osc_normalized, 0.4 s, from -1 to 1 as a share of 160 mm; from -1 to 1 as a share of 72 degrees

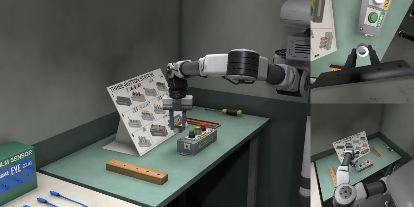R 609 188 122, -1 0 -100, -90 -43 1, 34. Camera -208 1552 675, 54 -80 -28, -83 -56 -1

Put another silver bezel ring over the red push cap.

[-0.023, -0.279, 0.001, 0.004, 0.000, 0.534, 0.73]
